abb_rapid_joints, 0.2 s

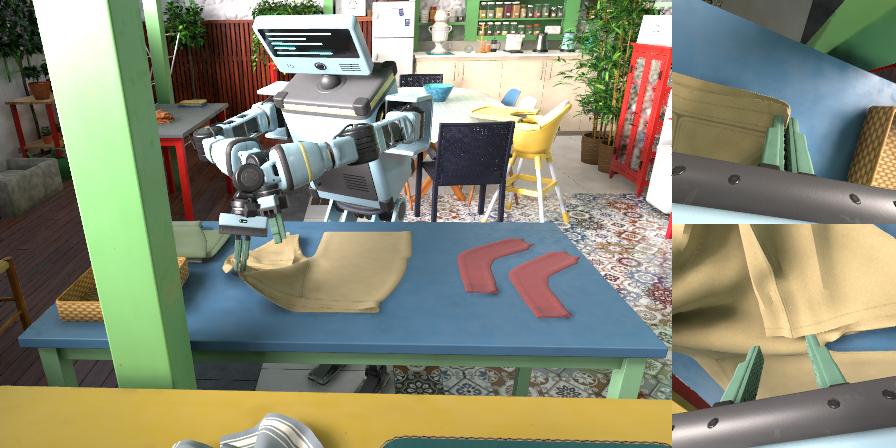R joints 108 9 -87 85 80 -73 139, 515 76 87, 9 28 -95, -88 -42 -21, 48. L joints 119 7 -106 44 -97 68 -104, 739 130 111, 38 11 -92, 55 -83 12, 3. Torso joints 405. Base. Camera 1543 896 663, -79 -49 -38, -52 85 -2
T_ROB_R: MoveAbsJ [107.8,9.0,-87.1,85.1,80.1,-73.4,138.9], vmax, fine, tool0;
T_ROB_R: g_MoveTo 48.0;
T_ROB_L: MoveAbsJ [119.2,6.8,-105.7,44.2,-96.9,67.8,-103.7], vmax, fine, tool0;
T_ROB_L: g_MoveTo 3.3;
Set_torso [405.3];
Set_base [0.0,0.0,0.0];

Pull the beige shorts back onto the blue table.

T_ROB_R: MoveAbsJ [106.1,7.7,-86.8,81.1,82.3,-73.9,135.6], vmax, fine, tool0;
T_ROB_L: MoveAbsJ [119.2,6.8,-105.7,44.2,-96.9,67.7,-103.7], vmax, fine, tool0;
T_ROB_L: g_MoveTo 0.0;
Set_base [-0.1,0.2,0.0];
